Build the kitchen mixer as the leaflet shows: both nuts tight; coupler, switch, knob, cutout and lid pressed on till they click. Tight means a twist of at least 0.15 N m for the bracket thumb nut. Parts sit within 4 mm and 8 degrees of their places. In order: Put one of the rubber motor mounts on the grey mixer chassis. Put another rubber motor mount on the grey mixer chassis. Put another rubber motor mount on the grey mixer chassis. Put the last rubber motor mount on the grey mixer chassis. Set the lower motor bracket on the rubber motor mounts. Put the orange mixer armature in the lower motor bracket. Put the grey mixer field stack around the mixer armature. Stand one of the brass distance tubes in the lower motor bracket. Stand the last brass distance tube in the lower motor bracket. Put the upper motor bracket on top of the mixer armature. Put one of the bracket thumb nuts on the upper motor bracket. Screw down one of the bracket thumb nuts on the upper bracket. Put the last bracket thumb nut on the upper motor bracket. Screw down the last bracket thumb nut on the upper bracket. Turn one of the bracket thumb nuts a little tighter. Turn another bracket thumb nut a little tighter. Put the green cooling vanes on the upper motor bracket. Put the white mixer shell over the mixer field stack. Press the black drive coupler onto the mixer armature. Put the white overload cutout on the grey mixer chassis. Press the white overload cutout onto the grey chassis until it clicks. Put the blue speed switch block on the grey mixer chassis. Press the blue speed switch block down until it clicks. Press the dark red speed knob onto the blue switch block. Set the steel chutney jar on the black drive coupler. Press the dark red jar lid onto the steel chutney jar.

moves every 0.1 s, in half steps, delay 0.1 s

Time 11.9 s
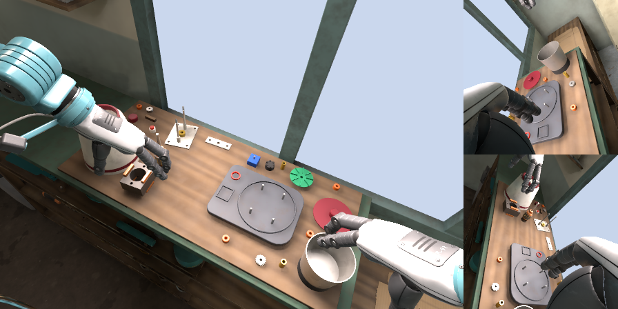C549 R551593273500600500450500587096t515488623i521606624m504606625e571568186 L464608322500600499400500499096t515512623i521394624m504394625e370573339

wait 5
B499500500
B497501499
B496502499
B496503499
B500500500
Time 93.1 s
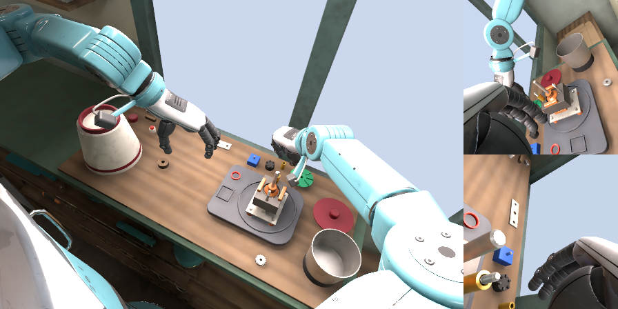C549 R551640364526594521446496584023t515527624i524565625m506566625e552574269 L488609339501600503400501500067t515494625i524413626m506412625e403573378

R523542543
R514526523
hold
hold
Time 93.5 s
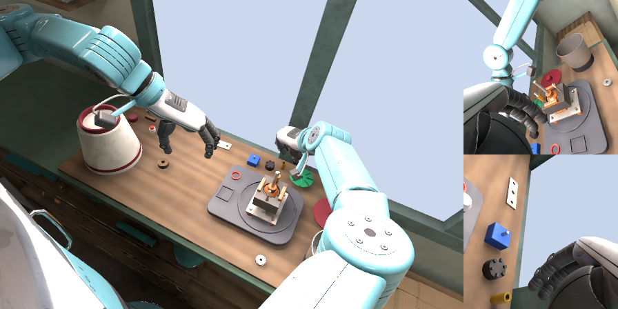C549 R555648372526594521446496584022t515528624i524565625m506566625e546582275 L488609339501600503400501500067t515494625i524413626m506412625e403573378

R500500500
hold
R495512497
R485532492
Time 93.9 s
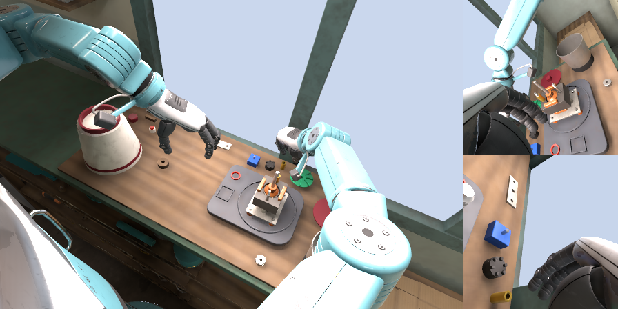C549 R555648372526594521446496584022t515528624i524565625m506566625e546582275 L488609339501600503400501500067t515494625i524413626m506412625e403573378

R482544491
R490542495502500499500
R495530497
R500514500
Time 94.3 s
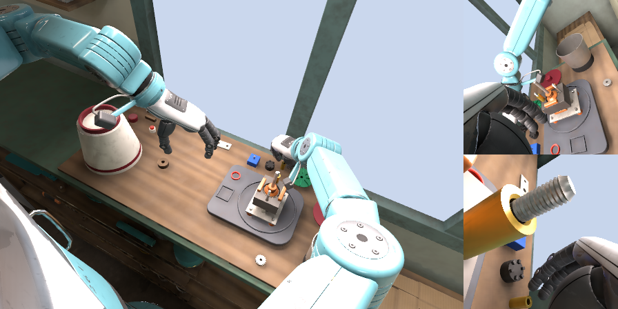C549 R552655370526594522446496584022t515528624i524565625m506566625e546586275 L488609339501600503400501500067t515494625i524413626m506412625e403573378

hold
hold
hold
Rt500503500i500497500m500496500
hold
